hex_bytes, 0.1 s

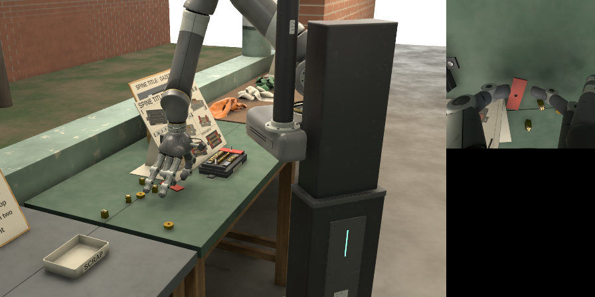R -147 632 1384, -1 100 -2, -51 -2 -86, 36, tips 0 -31 158, 30 125 157, 0 28 160, -30 124 157. Base. Camera 1462, 0 35 94, 100 0 0

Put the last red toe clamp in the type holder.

8057F88448018037E4C42800800800800800800800800800800800800800800800
